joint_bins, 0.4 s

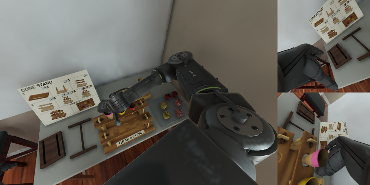R joints 75 41 -105 124 26 -59 45, 446 -63 245, 25 -20 -95, 62 78 0, 31, tips 11 9 104, 13 67 105, 5 37 58, -9 34 51, -18 34 47. L joints -32 56 19 134 40 -64 30, 377 350 262, 0 0 -100, -100 0 0, 81, tips 13 10 103, 18 -89 104, 3 -89 105, -11 -90 102, -24 -88 86. Torso joints 931. Base. Head -34 52. Camera 115 -42 775, 51 -35 -78, -57 -82 0

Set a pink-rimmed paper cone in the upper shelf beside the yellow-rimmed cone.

117 125 126 119 116 134 130 51 128 128 128 128 128 128 128 128 128 128 128 128 128 128 128 128 128 128 128 128 128 128 255 128 128 128 128 128 128 128 128 128 128 128 128 128 128 128 128 128 128 128 128 128
